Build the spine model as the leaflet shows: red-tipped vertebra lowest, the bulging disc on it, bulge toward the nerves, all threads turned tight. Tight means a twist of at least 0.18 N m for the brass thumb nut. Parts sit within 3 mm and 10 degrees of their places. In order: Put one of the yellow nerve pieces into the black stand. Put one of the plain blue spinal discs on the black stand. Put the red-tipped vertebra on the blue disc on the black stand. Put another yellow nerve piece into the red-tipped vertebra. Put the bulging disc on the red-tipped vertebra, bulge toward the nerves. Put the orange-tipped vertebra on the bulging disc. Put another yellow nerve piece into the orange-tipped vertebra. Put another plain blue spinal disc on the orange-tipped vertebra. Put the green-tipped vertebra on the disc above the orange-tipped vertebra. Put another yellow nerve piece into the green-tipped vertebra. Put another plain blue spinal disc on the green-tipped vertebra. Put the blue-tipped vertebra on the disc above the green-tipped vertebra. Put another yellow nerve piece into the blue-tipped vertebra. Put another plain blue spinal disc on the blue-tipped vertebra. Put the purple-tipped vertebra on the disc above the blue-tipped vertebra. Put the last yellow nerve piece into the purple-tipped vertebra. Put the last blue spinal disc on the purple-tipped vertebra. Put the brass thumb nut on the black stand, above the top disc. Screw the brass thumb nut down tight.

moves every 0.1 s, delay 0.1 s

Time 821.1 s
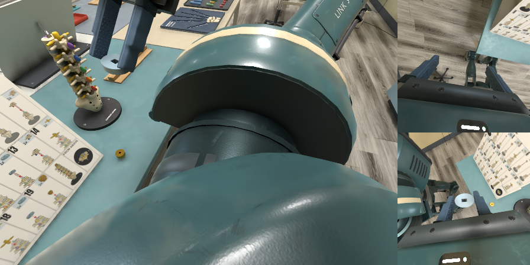C549 R475540306460573444419500558044e568525340 L397541188500600500535500594110e430509125 E431549

E612416
E589433
hold
hold
hold
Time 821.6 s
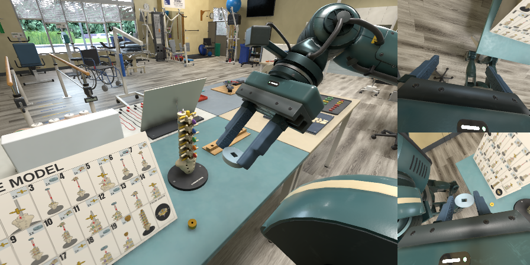C528 R513548308439573469455500589044e611533296 L390549239500600500574500567110e390517168 E458528

hold
hold
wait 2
R499500506500502500500
R498500514500505500500
R497500528500510500500
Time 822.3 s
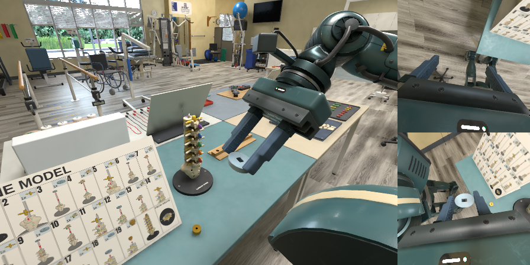C528 R514548310438573471458500591044e612533294 L390549241500600500575500566110e389517170 E459528

R496500539500515500500
R494500548500518500500
R492501552500520500500
R490503554500520500500
R489505555501521500500
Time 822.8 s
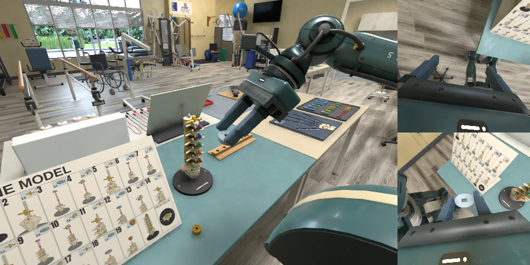C528 R511549332433573489486501599044e609530298 L390549241500600500575500566110e389517170 E459528

R488507554501521500500
R488508554501521501500e487491518
R488507553501520501500
R488507553501520500500
R488508554500521500500
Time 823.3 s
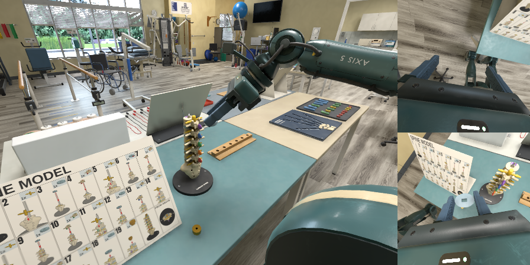C528 R505552360433573514521501598044e603526308 L390549241500600500575500566110e389517170 E459528

R488509554500521501500
R488511553501520501500e474474515
R488512552501520500500
R489513548501519500500
R490512543501517500500
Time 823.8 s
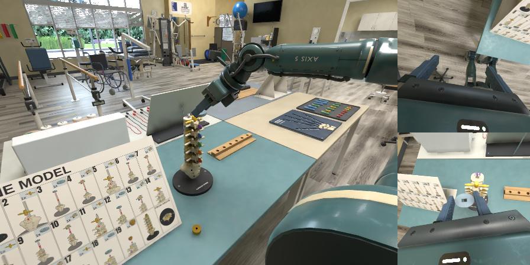C528 R499558387443573536554501584044e590516318 L390549241500600500575500566110e389517170 E459528

R493509532501513500500
R495505520501508500500
R498502509501504501500
hold
R500500500
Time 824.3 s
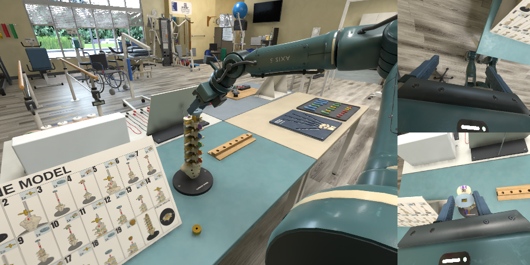C528 R496562399449573546567500574044e578509323 L390549241500600500575500566110e389517170 E459528

hold
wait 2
R497500502
R493501505
R488503510
R485503513500499500500
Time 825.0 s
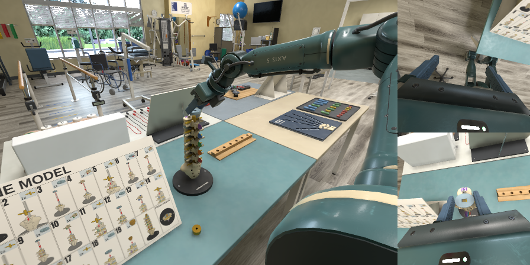C528 R494562400449573546567500574044e577509324 L390549241500600500575500566110e389517170 E459528

R486504512
R490506509
R494506505
R498506502
R500506500
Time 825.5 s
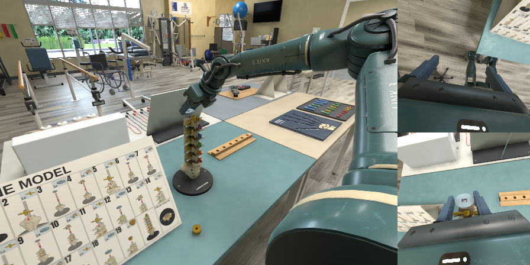C528 R489565405449573545566500575044e570510329 L390549241500600500575500566110e389517170 E459528

R500507500
hold
hold
R500505501
R500503501
R499496501
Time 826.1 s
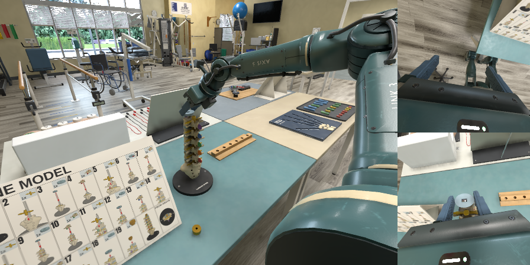C528 R489566405449573545566500575044e570510329 L390549241500600500575500566110e389517170 E459528

R498494502
R498498502
R499501502
R499503502
R499504502
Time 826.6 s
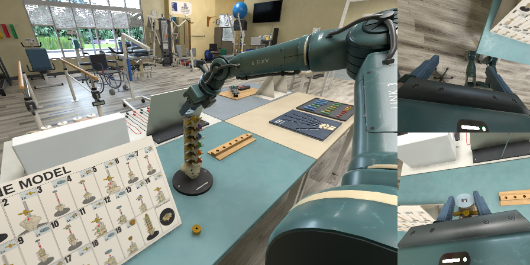C528 R489565405449573545566500575044e569510329 L390549241500600500575500566110e388517170 E459528

hold
hold
hold
R499503502
R499506501
R499508501
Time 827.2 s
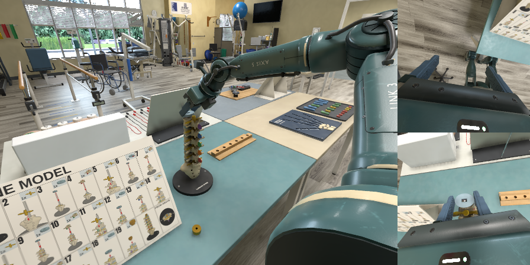C528 R489566405449573545566500575044e570510329 L390549241500600500575500566110e388517170 E459528

R499507501
R499505501
hold
R499502501
hold
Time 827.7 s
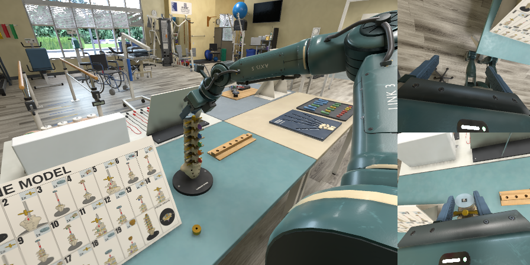C528 R489569405449573546567500575044e570510329 L390549241500600500575500566110e388517170 E459528

R499501501500499500510
R499501501500500500507
R499501501500500500500
hold
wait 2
R502499498
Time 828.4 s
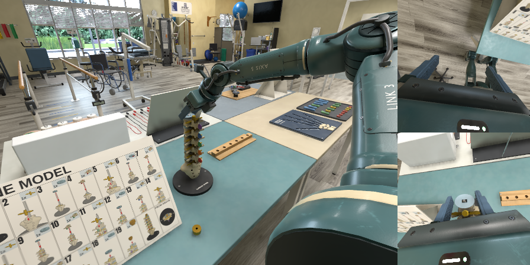C528 R489569405449573545566500575051e570511329 L390549241500600500575500566110e389517170 E459528

R504497496
R508492492
R511487487500499500500
R514484479499496499500
R514485472498493497500
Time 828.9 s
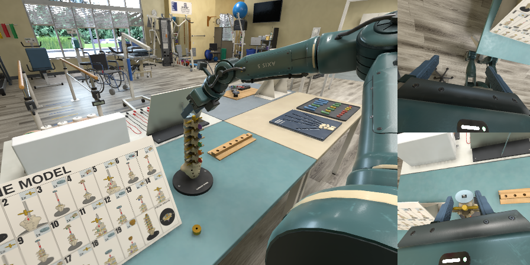C528 R492566402448573545566500575051e574510327 L390549241500600500575500566110e389517170 E459528

R510488465497489496500
R505493461496485494494
R502497459495482493500
R501499458496481493500
R500501458496481493500
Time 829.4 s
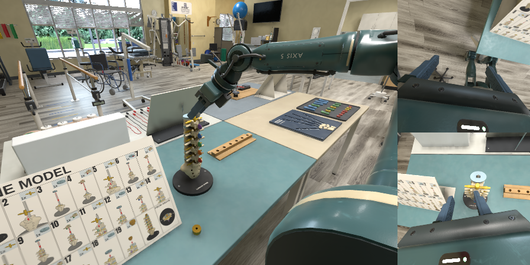C528 R496561384446579530549500587045e585513321 L390549241501600500575500566110e389517170 E459528

R500501457497481492500
R500501457497481492500
R500502458498481492500
R501507463498481492500
R501514469498481492500
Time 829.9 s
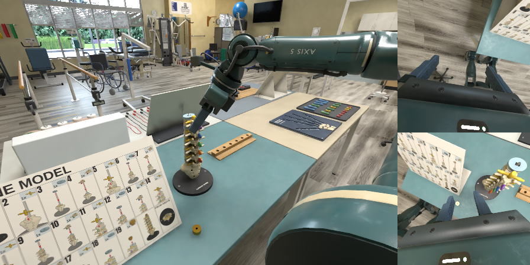C528 R497561362451587509517499599045e588515319 L390549241500600500575500566110e389517170 E459528

R500523477499481492500
R500531484500482492500
R500537490501482492500
R500539493501482493500
R500541494501481493500
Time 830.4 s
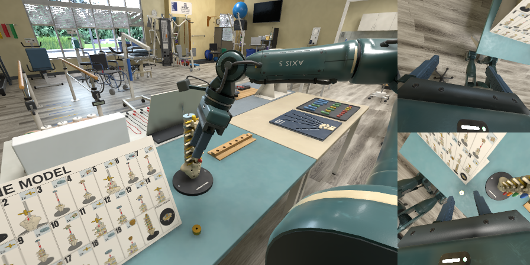C528 R497574351464593494483500599045e585515323 L390549241500600500575500566110e389517170 E459528

R500541494502481493500
R501541494503482493500
R501541494504482493500
R501542495504481493500
R500541495505481493500
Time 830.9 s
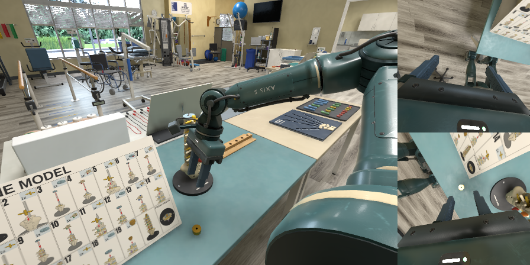C528 R497595348479597488452500588045e575516330 L390549241500600500575500566110e389517170 E459528

R501541495505482494500
R501541494505482495500
R501541494506482495500
R501540494506482495500
R501536495506484495500
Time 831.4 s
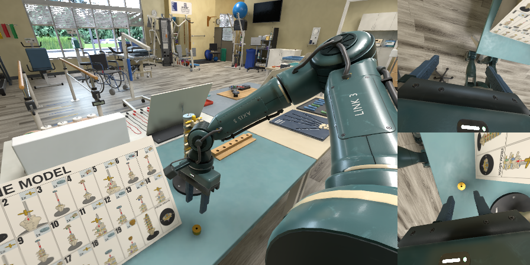C528 R498617345494600493425500567045e560517337 L390549241500600500575500566110e389517170 E459528

R501530497505487497500
R501521498504490498500
R501513498502494499500
R500506499
R500502500500499500500
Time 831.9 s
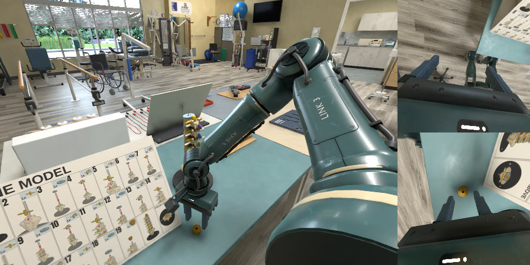C528 R498631343500600499413500549045e548520340 L390549241500600500575500566110e389517170 E459528

hold
hold
hold
hold
R500503500
R500507499
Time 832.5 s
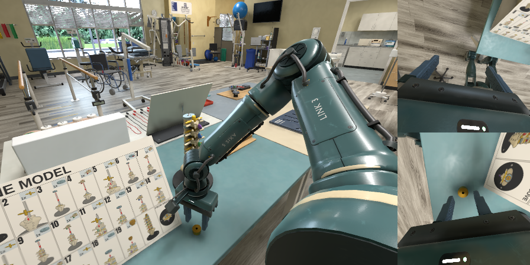C528 R498632343500600499412500548045e548520341 L390549241500600500575500566110e389517170 E459528

R500513499
R501516499500501500491
R501514500
R500509499
R500504500
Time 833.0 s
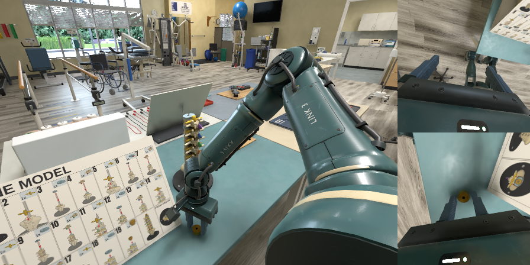C528 R498638342500600499413500549036e545523342 L390549241500600500575500566110e389517170 E459528

R500502500
hold
R500500500501500500479
hold
R500500500500500500500
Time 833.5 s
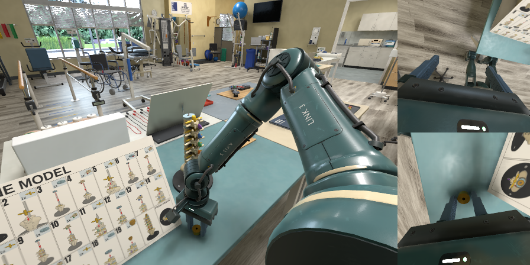C528 R498639342500600500413500549030e544524342 L390549241500600500575500566110e389517170 E459528

hold
hold
hold
R500497500
R500494500
R500487500
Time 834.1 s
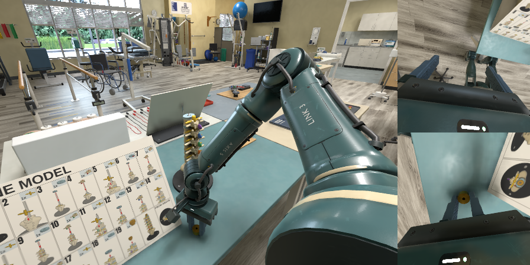C528 R498638342500600500413500549027e544523342 L390549241500600500575500566110e389517170 E459528

R500480499
R500470500
R500462500
R500455500
R500451499
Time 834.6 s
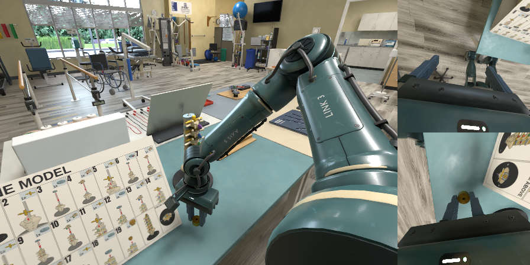C528 R498626342500600500413500549027e551517339 L390549241500600500575500566110e389517170 E459528

R500449499
R500447500
R500446500
R500446500
R500446500
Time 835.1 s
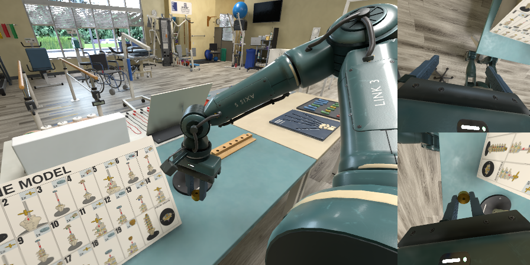C528 R498599342500600500413500549027e564508330 L390549241500600500575500566110e389517170 E459528

R500446500
R500448500
R500450500
R500456500
R500465500
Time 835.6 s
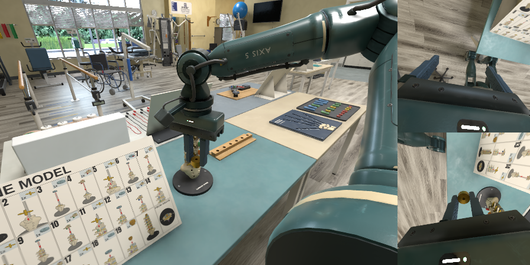C528 R499572342500600500413500549027e570502322 L390549241500600500575500566110e389517170 E459528

R500476500
R500485500
R500493500
hold
hold
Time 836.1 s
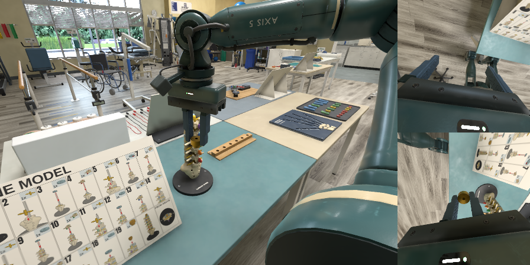C528 R499560342500600500413500549027e570499319 L390549241500600500575500566110e389517170 E459528

hold
B502497500
B505490500
B509482500
B513476500
B515471500
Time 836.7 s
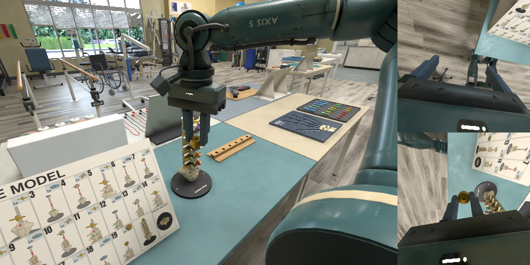C528 R499560342500600500413500549027e569499318 L390549241500600500575499566110e388517169 E459528

B517467500
B518465500
B518465500
B517467500
B516470501
